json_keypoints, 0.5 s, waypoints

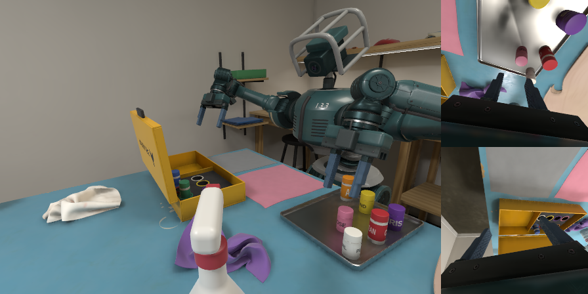R 466 -185 167, 45 21 -86, -43 90 0, 100. L 399 376 110, 35 5 -94, -17 99 -1, 44. Base. Camera 792 668 338, -38 -88 -29, -91 41 -6
{"right": {"points": [411.6, -210.6, 270.5, 491.8, -239.2, 166.8, 440.5, -130.8, 166.7]}, "left": {"points": [357.4, 369.5, 221.9, 394.0, 407.1, 109.3, 404.6, 344.0, 109.8]}, "base": [0.0, 0.0, 0.000]}

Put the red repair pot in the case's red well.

{"right": {"points": [410.9, -210.1, 270.3, 491.3, -239.4, 167.1, 440.9, -130.6, 166.5]}, "left": {"points": [313.4, 427.8, 201.8, 352.4, 465.5, 90.0, 361.7, 402.3, 90.2]}, "base": [-0.3, 0.0, 0.000]}
